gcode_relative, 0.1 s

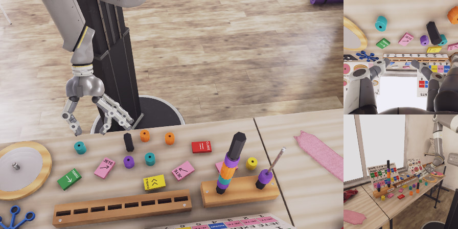R 153 -418 163, 29 -50 -82, 87 50 0, 55, tips 0 -40 176, 30 124 157, 0 38 178, -30 124 157. Base. Camera 608 -735 896, -27 53 -80, 89 46 0

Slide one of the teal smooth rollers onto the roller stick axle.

G91 G1 X-17.6 Y0.9 Z-14.7 A0.0 B0.0 C0.0 S55.4
